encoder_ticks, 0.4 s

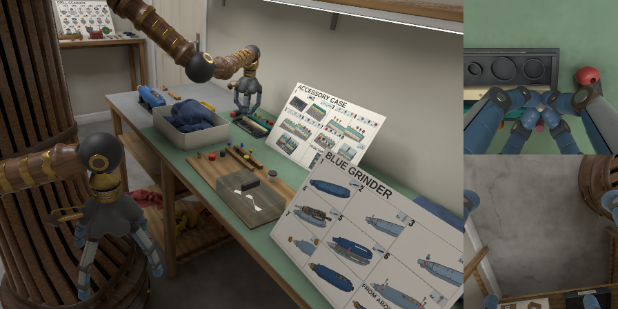R joints 86 37 -104 118 37 -104 -58, 503 -303 57, 0 0 -100, 0 100 0, 195, tips 0 -110 179, 109 0 179, 0 109 179, -109 0 179. L joints 4 52 84 84 -51 -90 -76, 506 716 57, 1 1 -100, -99 -15 -1, 9, tips 0 14 178, 14 0 178, 0 -15 177, -14 0 178. Torso joints 456. Base. Camera 903 -734 663, -26 83 -50, 94 34 7
3023,2467,869,3390,2469,860,1386,195,0,-110,179,109,0,179,0,109,179,-109,0,179,2089,2635,2998,3001,1472,1019,1184,9,0,14,178,14,0,178,0,-15,177,-14,0,178,456,0,0,2048

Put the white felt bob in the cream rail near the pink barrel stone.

3023,2467,869,3390,2469,860,1386,195,0,-110,179,109,0,179,0,109,179,-109,0,179,2089,2632,2999,2999,1475,1022,1186,0,0,7,175,3,0,173,0,-5,172,-4,0,172,456,0,0,2048
